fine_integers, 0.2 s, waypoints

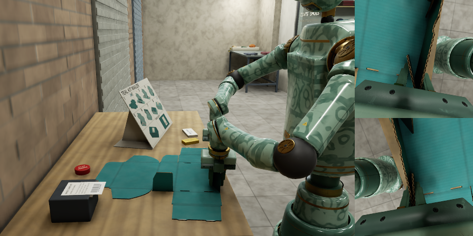R 390 -80 34, 2 26 -96, 100 -2 2, 8. L 399 86 27, 1 -26 -97, -100 0 -1, 26. Base. Camera 476 1043 525, 6 -96 -27, -100 -6 0
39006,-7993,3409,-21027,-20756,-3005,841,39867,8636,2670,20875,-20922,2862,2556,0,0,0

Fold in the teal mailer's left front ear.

38901,-7975,3297,-20899,-20802,-3048,448,39030,8311,2657,20859,-20917,2897,2549,-1,1,0
